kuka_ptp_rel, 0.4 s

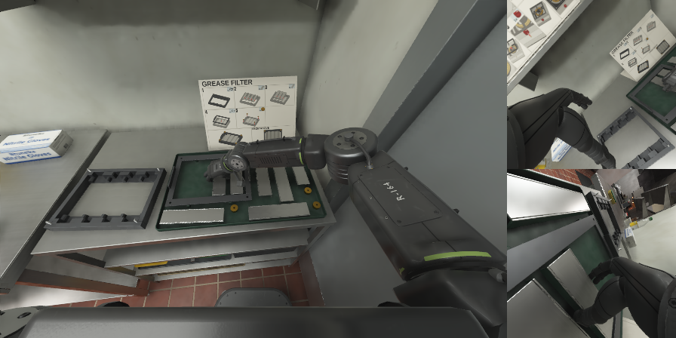R joints 83 4 -113 72 89 -24 -31, 533 139 24, 34 3 -94, -8 100 0, 55, tips 13 6 105, 20 73 106, 5 73 105, -9 34 56, -18 33 50. L joints 31 128 -11 101 126 -69 2, 375 459 456, 0 0 -100, -100 0 0, 81, tips 13 11 103, 20 -89 104, 5 -90 105, -8 -33 56, -18 -33 50. Torso joints 787. Base. Head 0 50. Camera 130 3 572, 64 0 -77, 0 -100 0

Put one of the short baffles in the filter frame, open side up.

R: GRIP(45.8)
R: SET_thumb({thumb_x -0.1, thumb_y 5.3, thumb_z 0.0})
R: SET_index({index_x 0.0, index_y -4.2, index_z 0.0})
R: SET_middle({middle_x 0.0, middle_y -4.7, middle_z 0.0})
